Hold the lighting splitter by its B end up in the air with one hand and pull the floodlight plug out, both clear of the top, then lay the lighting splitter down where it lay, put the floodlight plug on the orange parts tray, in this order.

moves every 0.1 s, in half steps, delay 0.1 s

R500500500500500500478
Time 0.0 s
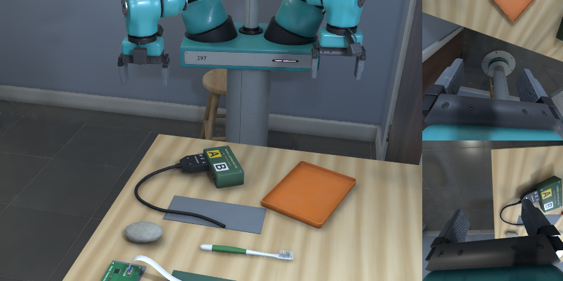C530 R460632553500600500600500491094 L576624543500600501400500510094

R502500499502502499500 L494504496
R505502497504504498500 L483512493503498501500
R508504494506506495500 L465524484504494500500
R512504489510512493500 L445534476507490501500
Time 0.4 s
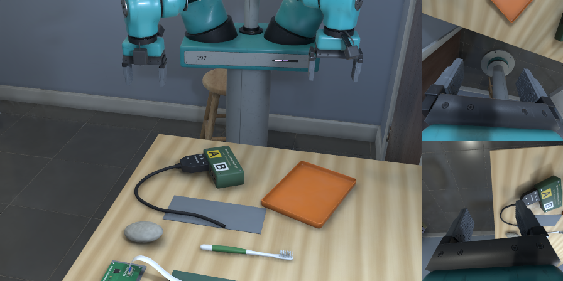C530 R461632553502600503599498488072 L572626541500600502400500508094

R515506486513516491500 L431544470510488502500
R520508483517518489500 L422550466510488502500
R520510483517518489500 L420550466509488500500
R522508482517520489500 L420550466509488500500
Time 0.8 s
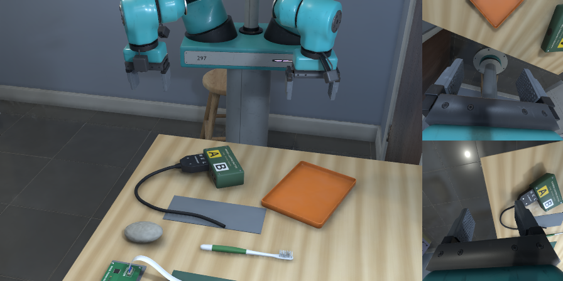C530 R465634549510599514597494475072 L556637534499600510400499498094

R520506483519520488500 L422550466510486502500
R522508482519518488500 L421552464510486502500
R522508482517518489500 L419550465510488502500
R521508480517520489500 L422550466510488502500
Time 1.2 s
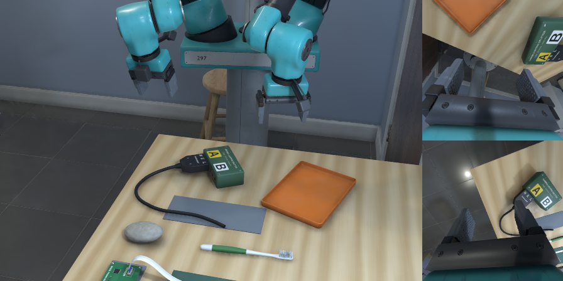C530 R471636545522594526590490458072 L536649526496598518401499487094

R520508481519520488500 L422550466510488502500
R520508483518520486500 L420550466510486502500
R520506483514518488500 L426548468510488502500
R517504485513514491500 L434544471507490501500
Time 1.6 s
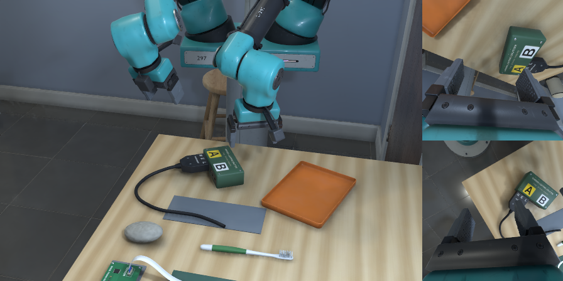C530 R475637541535588533582489444072 L519660518494596526403499478094

R514504488511512495500 L445536476507492501500
R507504492506508495500 L461526484504494500500
R504502496504506496500 L477516489503496501500
L490506494
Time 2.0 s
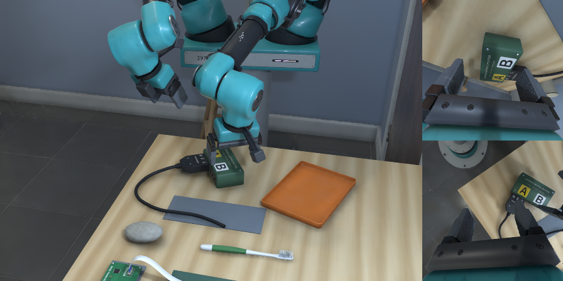C530 R477638539539585535579489439072 L512664515493596528404500474094

R502500499
hold
hold
L495512503
L488530508
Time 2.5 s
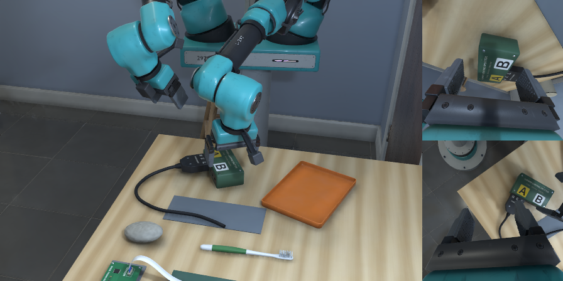C530 R477638539539585536578489439072 L511665515492596528404500474094

L489550510
L494558505
L497552504
L498536501
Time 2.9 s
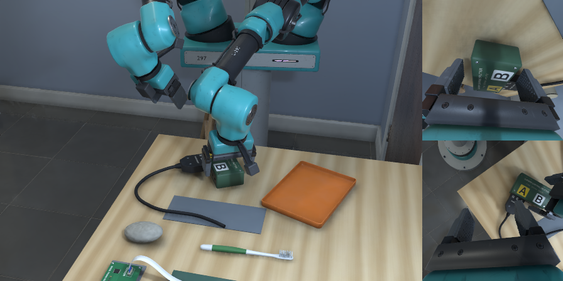C530 R477638539539585536578489439072 L509676517492595529404500474094

L499516498
hold
L500498500
L500500500500500500460
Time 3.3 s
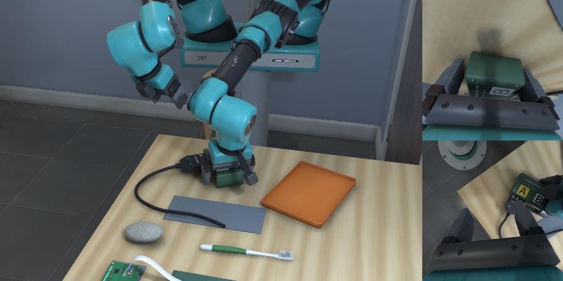C530 R477638539539585536578489439072 L509679517492596529404500474094

L500500500500500500460
L500500500500500500460
L500498500500500500460
L500500500500500500460
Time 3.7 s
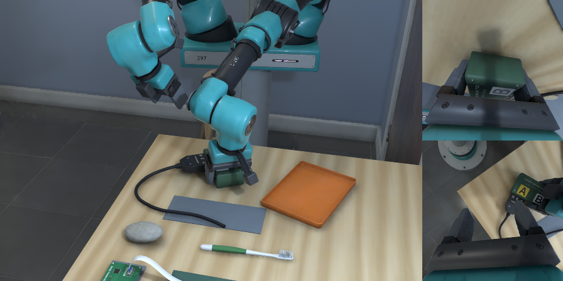C530 R477638539539585536578489439072 L509679517492596529404500474070

L500500500500500500490
L500498500500500500490
R504500498502502499500 L500490500500500500490
R506502495505506497500 L500476500
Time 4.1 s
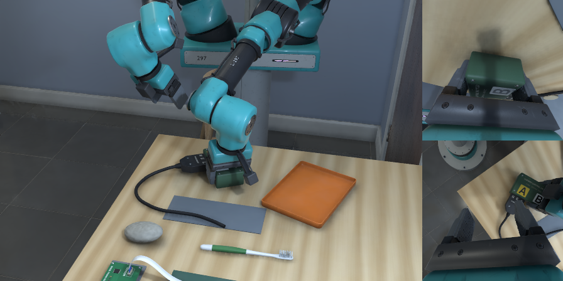C530 R477638539540584536578489438072 L509679517493596528404500474070

R511504490510512493500 L500452504500498500500
R515506486515516490500 L503434510501494502500
R520506481519520488500 L506428521501484502500
R520506478519522488500 L510436533501476502500
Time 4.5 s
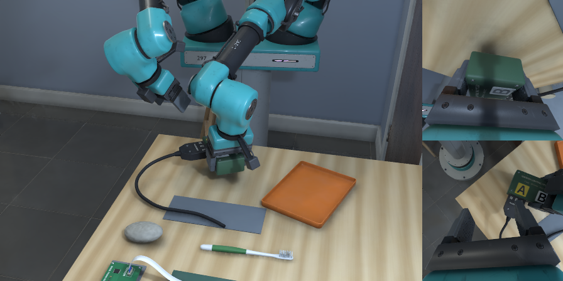C530 R481639536550577539569492428072 L510667519491596527405500468070

R519506479518522486500 L508446538501474502500
R519506479518522486500 L508458534503476501500
R520506481519520488500 L505472524503482501500
R518504482517518489500 L503482514501490502500
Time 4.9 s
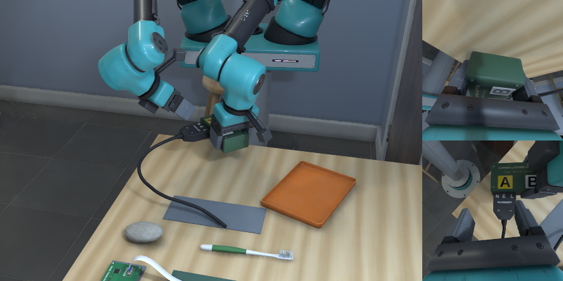C530 R485640532562567540556497418072 L512658526486596526412500452070

R513504487512514492500 L502490508500496500500
R507504492506508495500 L501496502500498500500
R503502496503504496500 L500498500
L500498500501500502500
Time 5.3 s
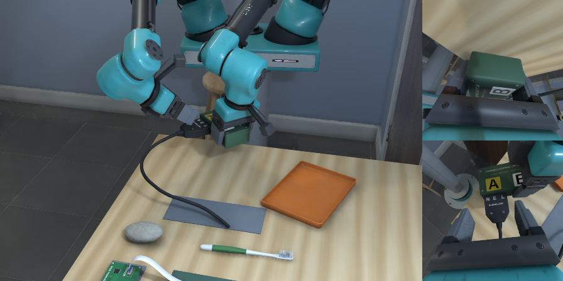C530 R487641530568561540550500414072 L512657527486596525414500450070

hold
hold
R510512502
R520526503498498501500
R523538506
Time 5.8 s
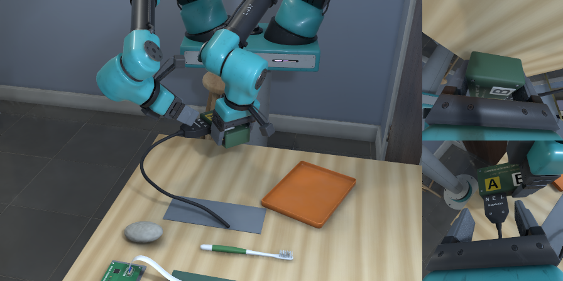C530 R488642530568561540550500414072 L512657527486596525413500450070

R522544507
R517538507
R512528505
R506516504
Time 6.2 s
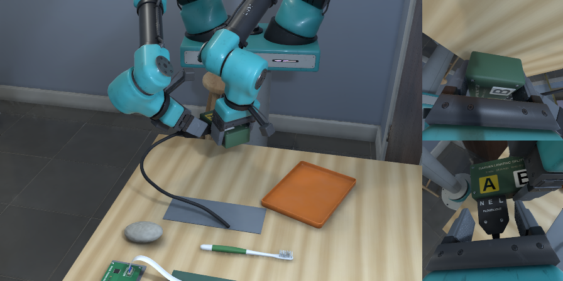C530 R493651531568562540551499414072 L512657528486596525413500450070

R503506501
R500500500
R500500500500500500460
R500500500500500500460
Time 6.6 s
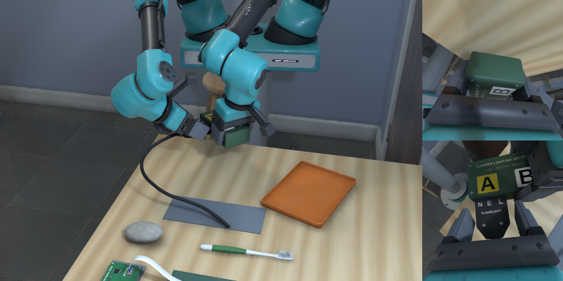C530 R493652532568562540551499414071 L512657527486596525413500450070

R500500500500500500460
R500500500500500500460
R500500500500500500460
R500500500500500500490
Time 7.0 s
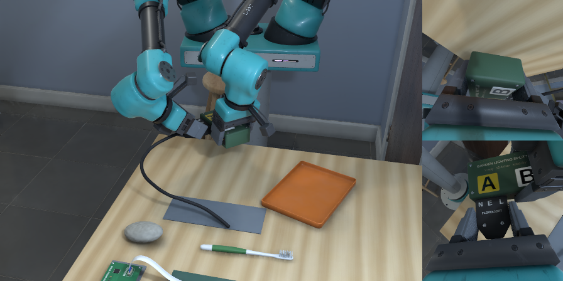C530 R493652532568562540551499414054 L512657527485596525414500450070

R499498498500500500490
R496498497498500501490 L503498501501504502500
R494496496499500503500 L504498503500506500500
R490496494499502503500 L507498505502508499500
R487494491497502504500 L510500506502512499500
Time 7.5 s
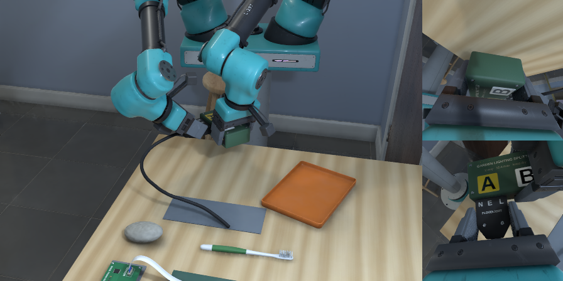C530 R493652532568562540551500414053 L512656527485596525413500450070

R484494490 L513500507502514499500
R481494489496502506500 L513500509502516499500
R478494487 L514502511503518496500
R475494486496504506500 L517502512503518496500
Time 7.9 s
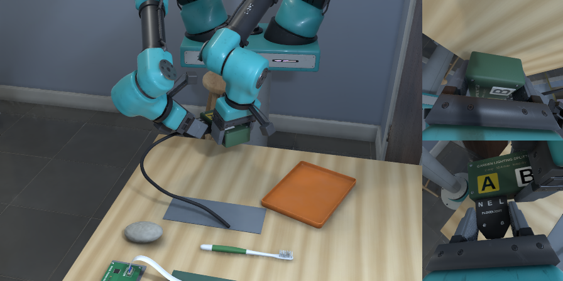C530 R493652532567563540551500414053 L512656527485596525413499451070

R471494483 L517502512503520496500
R468492480496504506500
L509502509
R496498497
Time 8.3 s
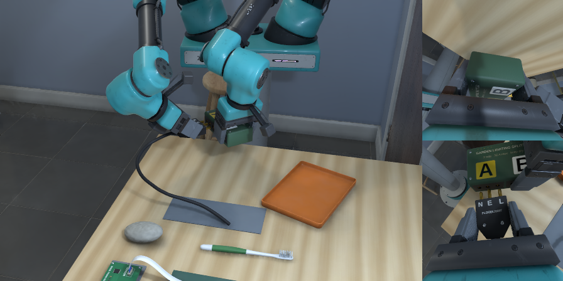C530 R489651529566565537549500413053 L514657529489596527409501459070

R500500500
hold
hold
R494496501498504501500 L495508489500504500500
R485494501498508501500 L490522476500510500500
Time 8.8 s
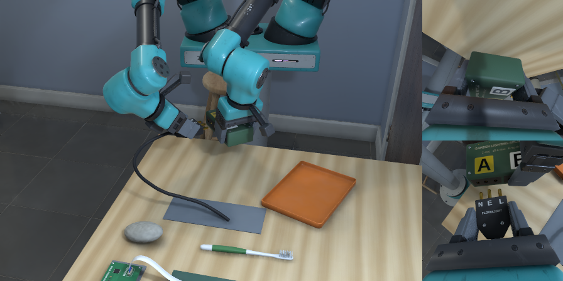C530 R488651529566565537549500413053 L514657529489596527409501459070

R473490500500514500500 L484536463501514502500
R469488500500518500500 L481546454499516503500
R460484500500522500500 L483556457498516501500
R449482501500528500500 L486570469500512500500
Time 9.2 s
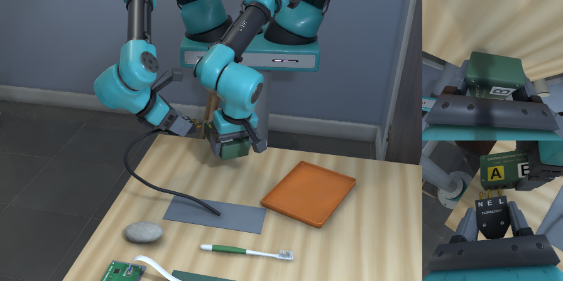C530 R483648529570566529539500408053 L511665520491596528405500470070

R445478501499532498500 L494568483500506500500
R443476502500532500500 L498554492
R445478503500530500500 L499530498498500501524
R447480502498528501500 L498514501
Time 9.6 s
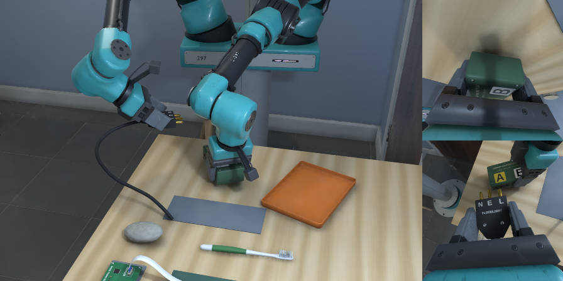C530 R470644529575565512516500401053 L509678517492596528404500474070

R456484502500524500500
R471488501500516500500
R484494499500508500500
hold
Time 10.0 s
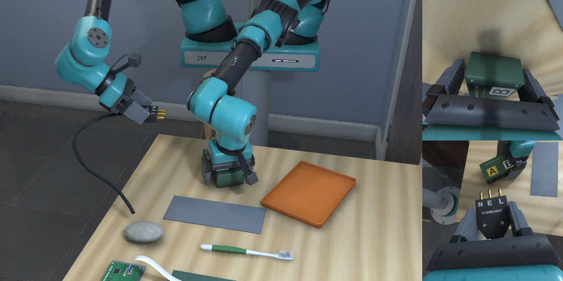C530 R462641529576565500500500400053 L509679517492596528404500474094

hold
hold
hold
hold
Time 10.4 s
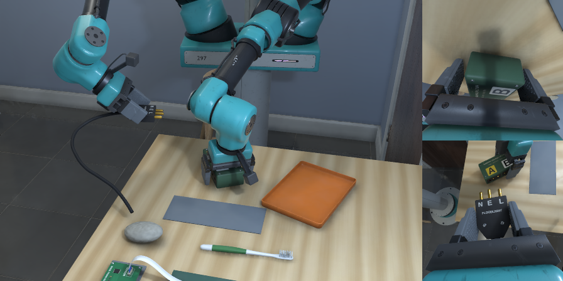C530 R462641529576565500500500400053 L509679517492596528404500474094

hold
hold
hold
hold
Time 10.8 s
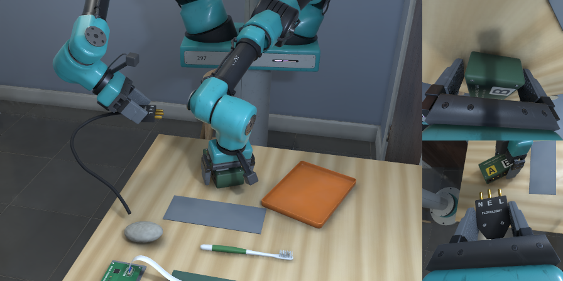C530 R462641529576565500500500400053 L509679517492596528404500474094

hold
hold
L501486497
R500496500500502500500 L503468496
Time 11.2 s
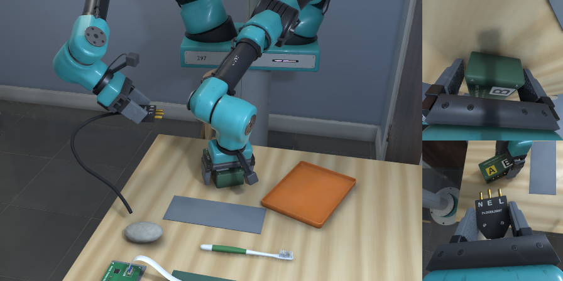C530 R462641529576565500500500400053 L509678517492596528404500474094

R508488498 L508442494500502500500
R520480495 L517426494
R535478489499502503500 L533430503496504500500
R549480486 L546446515493508499500
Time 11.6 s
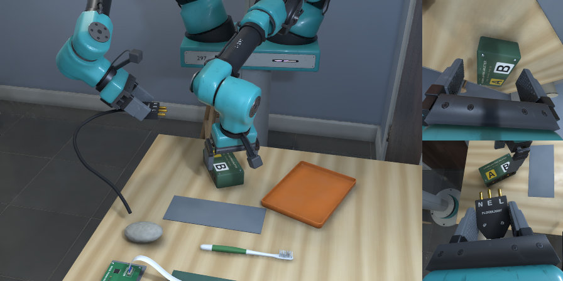C530 R466638528575566499498500400053 L513664516493596527403500476094

R563480484500502500500 L556450523493510499500
R579488478500504500500 L568450528493510499500
R593494475499506503500 L578448534491512500500
R596498474499506503500 L582450537490512498500
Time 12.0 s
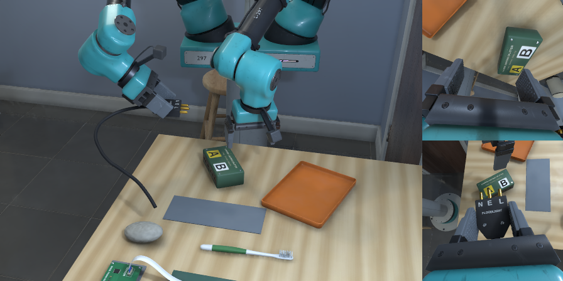C530 R486635523574567496495500400053 L530652523495598520401498485094

R596498474501506502500 L583450536490512498500
R598500473501506502500 L583448536490512498500
R596500474499506503500 L581450535490514498500
R595500474 L581450535490514498500
